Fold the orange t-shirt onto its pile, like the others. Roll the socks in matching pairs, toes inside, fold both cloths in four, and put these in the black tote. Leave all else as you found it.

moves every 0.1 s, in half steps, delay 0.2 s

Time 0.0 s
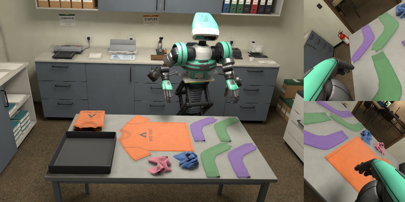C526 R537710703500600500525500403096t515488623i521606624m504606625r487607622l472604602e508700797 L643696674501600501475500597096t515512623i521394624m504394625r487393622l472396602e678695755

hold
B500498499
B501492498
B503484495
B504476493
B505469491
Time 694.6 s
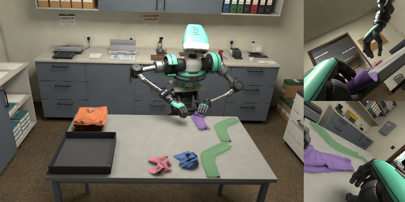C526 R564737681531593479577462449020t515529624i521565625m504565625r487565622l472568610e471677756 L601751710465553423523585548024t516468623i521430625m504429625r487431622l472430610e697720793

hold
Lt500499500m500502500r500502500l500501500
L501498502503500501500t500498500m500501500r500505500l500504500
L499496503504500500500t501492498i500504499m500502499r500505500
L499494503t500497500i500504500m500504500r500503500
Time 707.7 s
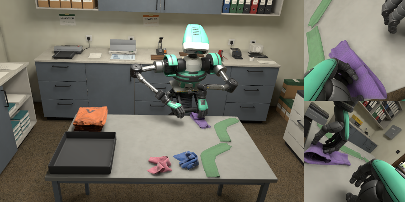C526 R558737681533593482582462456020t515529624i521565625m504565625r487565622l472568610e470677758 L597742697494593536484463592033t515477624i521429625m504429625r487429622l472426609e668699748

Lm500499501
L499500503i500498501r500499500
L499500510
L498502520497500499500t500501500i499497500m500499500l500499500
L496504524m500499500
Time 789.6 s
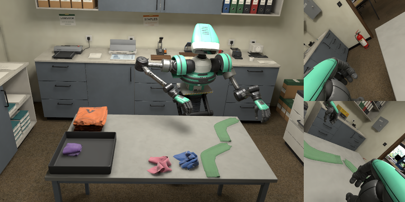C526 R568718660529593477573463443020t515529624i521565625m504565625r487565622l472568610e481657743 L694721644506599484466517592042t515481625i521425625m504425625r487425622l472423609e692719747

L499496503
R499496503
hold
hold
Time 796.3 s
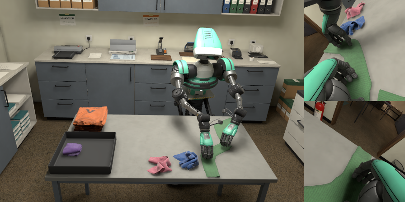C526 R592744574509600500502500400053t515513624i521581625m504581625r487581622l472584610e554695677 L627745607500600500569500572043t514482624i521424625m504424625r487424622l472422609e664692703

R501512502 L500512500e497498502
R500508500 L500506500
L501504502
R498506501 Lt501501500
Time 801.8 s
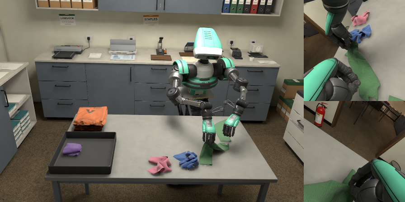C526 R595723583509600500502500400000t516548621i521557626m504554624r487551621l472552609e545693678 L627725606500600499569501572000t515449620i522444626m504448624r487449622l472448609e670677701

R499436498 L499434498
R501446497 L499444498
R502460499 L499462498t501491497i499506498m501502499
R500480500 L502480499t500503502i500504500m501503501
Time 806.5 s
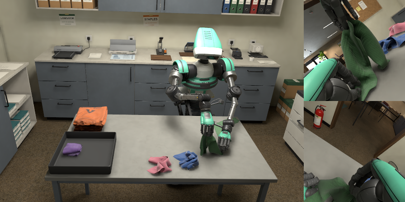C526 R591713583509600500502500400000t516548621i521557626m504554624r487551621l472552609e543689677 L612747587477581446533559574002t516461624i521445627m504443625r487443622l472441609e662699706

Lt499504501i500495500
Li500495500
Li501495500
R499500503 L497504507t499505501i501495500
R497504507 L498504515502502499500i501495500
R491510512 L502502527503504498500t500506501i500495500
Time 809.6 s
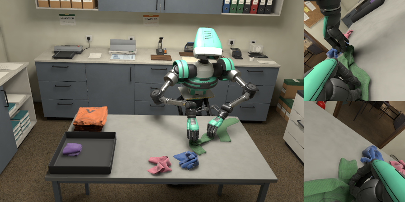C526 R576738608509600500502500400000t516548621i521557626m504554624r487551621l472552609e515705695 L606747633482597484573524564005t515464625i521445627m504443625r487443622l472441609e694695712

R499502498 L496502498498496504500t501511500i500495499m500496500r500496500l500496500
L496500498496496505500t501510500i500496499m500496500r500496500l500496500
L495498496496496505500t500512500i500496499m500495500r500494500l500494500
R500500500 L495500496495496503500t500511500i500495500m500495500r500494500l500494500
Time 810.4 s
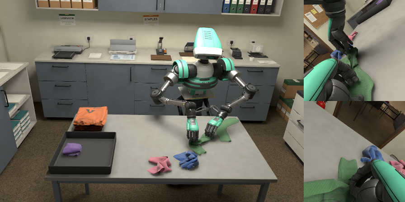C526 R576739608509600500502500400000t516548621i521557626m504554624r487551621l472552609e515705695 L605746631479596479568529567032t516479623i521432625m504432625r487431622l472429609e693697712

L495502491504496495500t500510500r500495500l500495500
R500502500 L495502491504498495500t500511500i500494500m500494500r500493500l500493500
R500504500 L493502493502498496500i500495500m500495500
L496504493502496496500t500510500i500493500m500493500r500493500l500493500
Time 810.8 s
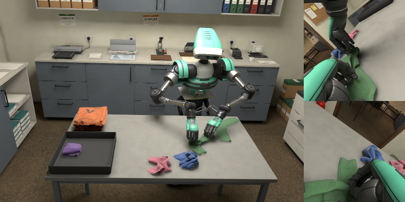C526 R575739607509600500502500400000t516548621i521557626m504554624r487551621l472552609e514705695 L603746630481596481567527569046t516486623i521425625m504425625r487425622l472423609e691696711

R500502500 L497504495503496498500
R499502498 L498504497506498494500t499506500
L498506497509500492500t500503501i500501500m500501500r500501500l501501500
R500502500 L496506498513500490500t500492501i500504500m500503500r500507500l501507500
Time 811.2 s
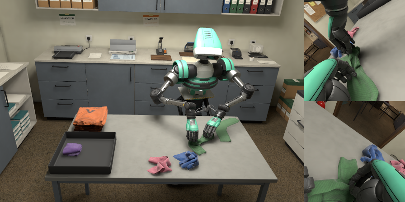C526 R575740607509600500502500400000t516548621i521557626m504554624r487551621l472552609e514705695 L602746628484597483566523571061t515494624i521418625m504418625r487418622l472415609e688695709

L498506497513500487500t501483500i500508500m500505500
L496508498512500488500t501477498i500510499m500505499
L496508498512500488500t501484498i500508499m500505499r500504500l500504500
R498500501 L498506497510500489500t500493499i500507500m500506500r500507500l500507500
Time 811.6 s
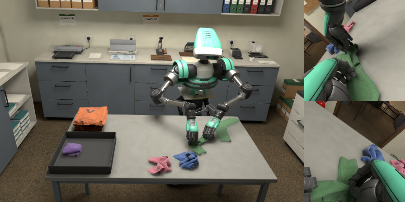C526 R575740607509600501502500400000t516548621i521557626m504554624r487551621l472552609e514705695 L602747628493599492567510573048t515485624i521423625m504421625r487423622l473421609e682692706

L497504499507500493500t500500501m500506500r500508500l500509500
R500500500 L500502500504500495500t499503501r500507500
L501504502503500498500i500502500m500504500r500506500l500506500
Li500502500
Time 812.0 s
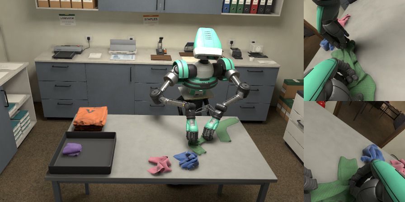C526 R575740607509600501502500400000t516548621i521557626m504554624r487551621l472552609e514705695 L602748628499600499568501574030t516475623i521430625m504428625r487431622l473429609e678691705

Lt500502500r500503500l500503500
Lm500502500l500502500
hold
L500502500t500502500i500499500m500500501r500499500l500499500
L500498500t500505501i500494501m500494501r500492500l499492501
L503494501i500493500r500490500l500489500e502488499
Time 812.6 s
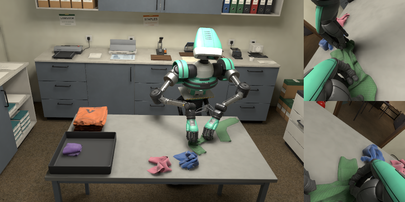C526 R575740607509600501502500400000t516548621i521557626m504554624r487551621l472552609e514705695 L602748628500600500568500574031t515477624i521432625m504431625r487436622l473434609e677691705

L501488502t500508500i500489500m500489499r500489500l500486500e503486498
L500484500t500502500i500496500m500496500l500493499
L499486498t500505500i500494500m500494500r500492500l500493499
L498486497t500502500i500498500m500498500r500495500l500497499
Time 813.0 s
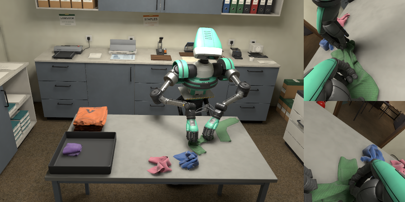C526 R575740607509600500502500400000t516548621i521557626m504554624r487551621l472552609e514705695 L602746628500600500568500574044t515483625i521424625m504424626r487426622l472423610e678689705

L496488498t500504500i500496500m500496500r500494500l500496500
L497494499t500503500l500497500
L499504498
L499510498
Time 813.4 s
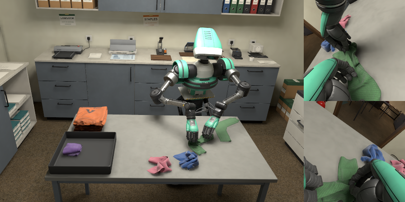C526 R575740607509600501502500400000t516548621i521557626m504554624r487551621l472552609e514705695 L601744627500600500568500574053t515487624i521419625m504419625r487419622l472417609e677688704

R501500502 L500512500
R501502502 L498514501
R502504503 L500514500
R503504505 L500512500
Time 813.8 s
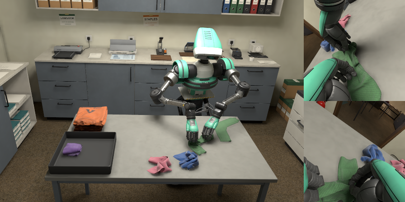C526 R575740607509600501502500400000t516548621i521557626m504554624r487551621l472552609e514705695 L601745627500600500568500574056t515489624i521418625m504417626r487416622l472415609e677689704

L500508500
R501502502
L501504502i500499500
hold
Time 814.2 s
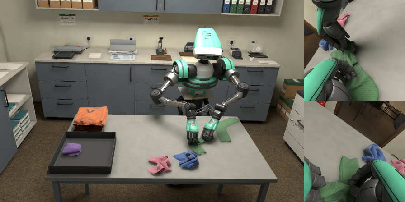C526 R576741608509600501502500400000t516548621i521557626m504554624r487551621l472552609e514705696 L601748627500600500568500574057t515489624i521418625m504417625r487416622l472415609e676690704

hold
R501498502 L500504500t500496500i500502500m500501500r500506500l500505500
R504498502 L499504498t501487499i500506500m500504499r500507500l500506500
L498504497t502476497i500512499m500507499l500505500
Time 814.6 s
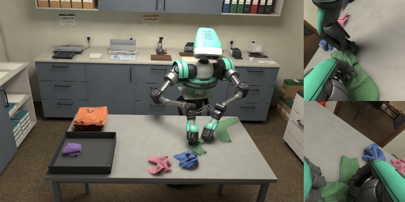C526 R576741608509600501502500400000t516548621i521557626m504554624r487551621l472552609e514705696 L601748627500600500568500574056t515489624i521418625m504418625r487417622l472416609e676690704

R502500503 Lt503469492i499518497m501510498r500504500l500504500
R502500503 L499504498t502474492i499517497m501511498r500506500l500506500
L497502499t501483494i500514497m500511498r500508500l500509500
R504500502 L497502499t500494499i500508499m500508500r500509500l500509500
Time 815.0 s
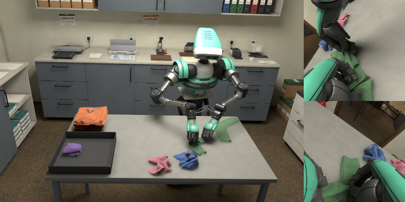C526 R576741609509600501502500400000t516548621i521557626m504554624r487551621l472552609e514705696 L601748626500600500568500574017t517462620i520432624m504426624r487424622l472422609e675690704

L499502498t500498501i500506499m500505500r500508500l500508500
R502500503 L498500497t500499501m500503501r500506500l500506500
R502498503 L496502498t500496499i500507499m500504500r500505500l500505500
R502498503 L496502498i500507499r500504500
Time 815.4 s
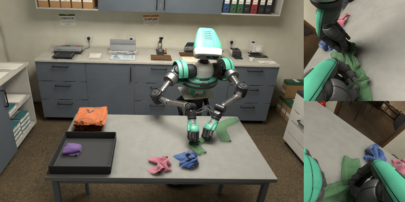C526 R577741609509600500502500400000t516548621i521557626m504554624r487551621l472552609e514706696 L600748626500600500568500574003t517456619i521438623m504436623r487436622l472434609e674690704

R502500503 Lt500492497i500509498m500504499l500503500
R502500503 L499502498t501487495i500511497m500505499r500503500
L498502497t501485494i500512496m500505499l501503500
R503500501 L498504497t501485493i499513496m500505499r500502500
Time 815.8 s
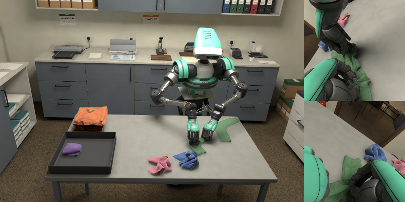C526 R578741610509600500502500400000t516548621i521557626m504554624r487551621l472552609e514706696 L599748625500600500568500574001t517456620i521440624m504440623r487440622l472438609e673690704

R504500502 L498504497t501484492i499514495m500506498r500503500l500503500
Li499515495
Lt501483492m500506498l500502500
hold
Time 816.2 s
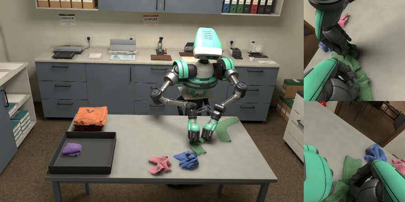C526 R578741611509600500502500400000t516548621i521557626m504554624r487551621l472552609e514706696 L599748625500600500568500574000t517456620i521440625m504441624r487443622l472441609e672690704

Lt501482492i499516495m501506498r500501500l500501500
Lm501506498l500501500
Lt501481491i499516494m501507497r500502500l500501500
Li500517493l500502500
Lt502480490m500507497r500502500
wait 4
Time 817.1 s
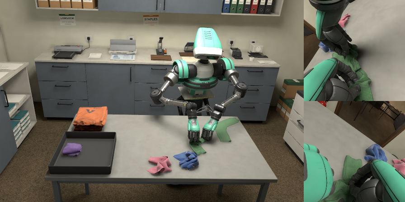C526 R578741611509600500502500400000t516548621i521557626m504554624r487551621l472552609e514706696 L599748624500600500568500574000t518456621i522440625m504442624r487446622l472444609e672690704

hold
Lm501507497
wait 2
L498502501m500507497
R500496500 L498496501
R500492500 L498488501
R501486502 L497478499
R501482502 L499470498
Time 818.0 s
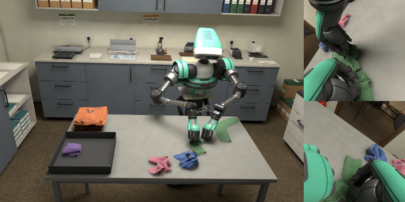C526 R578741610509600501502500400000t516548621i521557626m504554624r487551621l472552609e514706696 L599747625500600500568500574000t518456621i522440625m504443625r487446622l472444609e672690704

R501480502 L499468498
R503474498 L502466496
R507468493 L506460491
R512462485 L512454488
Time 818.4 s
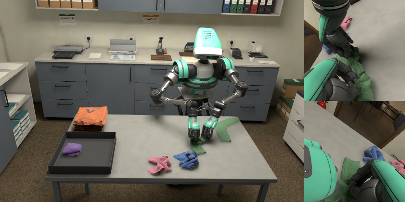C526 R578736611509600500502500400000t516548621i521557626m504554624r487551621l472552609e514704695 L599740624500600500568500574000t518456621i522440625m504443625r487446622l472444609e672687703

R517456482 L516450483
R520452479 L521446480e500470496
R521450477 L522446479e498468497
R521450477 L524448478
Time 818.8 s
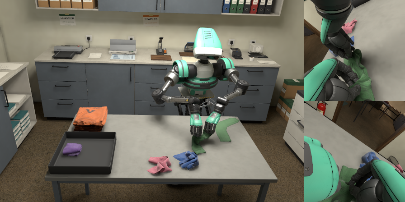C526 R582727607509600501502500400000t516548621i521557626m504554624r487551621l472552609e519702690 L602730620500600500568500574000t518456621i522440625m504443625r487446622l472444609e672682702

R524452478 L524450478
R525458480 L526454482
R526460482 L527458483
R529462482 L531458481
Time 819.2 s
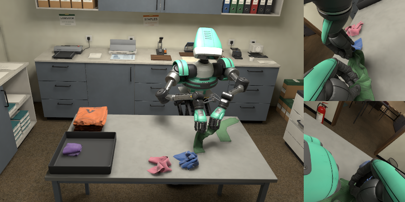C526 R586718602509600501502500400000t516548621i521557626m504554624r487551621l472552609e525699686 L607720616500600500568500574000t518456621i522440625m504443625r487446622l472444609e672678702

R534462484 L532458483
R537462484 L536462483499500498500
R537464484 L537464484
R529472487 L530472488
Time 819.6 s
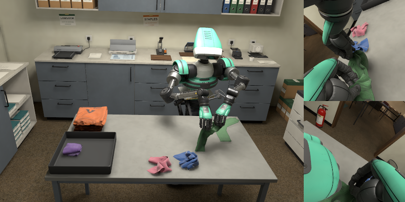C526 R593710598509600501502501400000t516548621i521557626m504554624r487551621l472552609e532695681 L613711612500600500568500574000t518456621i522440625m504443625r487446622l472444609e671674702

R521482492 L521480492
R510492496 L509488495
L502496499
R500500500
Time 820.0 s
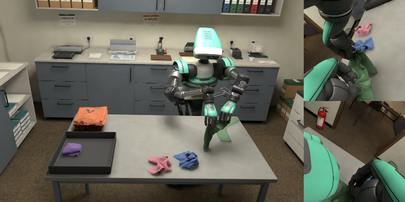C526 R598705596509600500502500400000t516548621i521557626m504554624r487551621l472552609e540691678 L619706610500600500568500574000t518456621i522440625m504443625r487446622l472444609e670671702

hold
hold
hold
hold
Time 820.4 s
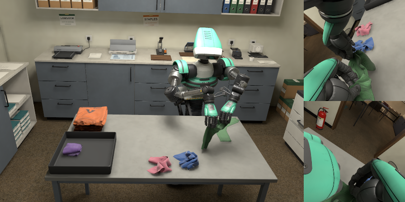C526 R598705596509600500502500400000t516548621i521557626m504554624r487551621l472552609e540691678 L619706610500600500568500574000t518456621i522440625m504443625r487446622l472444609e670671702

hold
hold
hold
hold
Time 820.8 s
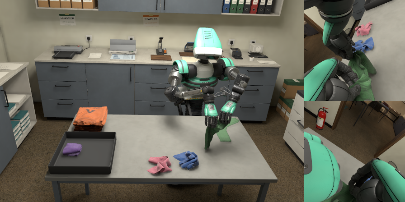C526 R598705596509600500502500400000t516548621i521557626m504554624r487551621l472552609e540691678 L619706610500600500568500574000t518456621i522440625m504443625r487446622l472444609e670671702

hold
hold
hold
hold
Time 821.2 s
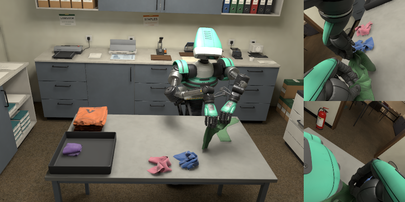C526 R598705596509600500502500400000t516548621i521557626m504554624r487551621l472552609e540691678 L619706610500600500568500574000t518456621i522440625m504443625r487446622l472444609e670671702

hold
hold
hold
hold
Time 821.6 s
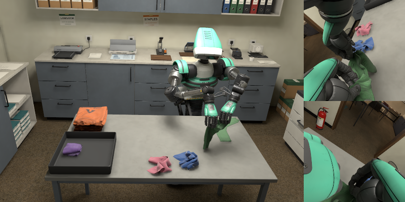C526 R598705596509600500502500400000t516548621i521557626m504554624r487551621l472552609e540691678 L619706610500600500568500574000t518456621i522440625m504443625r487446622l472444609e670671702

hold
hold
hold
hold
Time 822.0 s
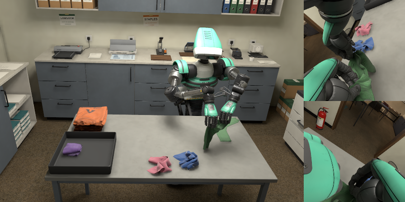C526 R598705596509600500502500400000t516548621i521557626m504554624r487551621l472552609e540691678 L619706610500600500568500574000t518456621i522440625m504443625r487446622l472444609e670671702

hold
hold
hold
hold
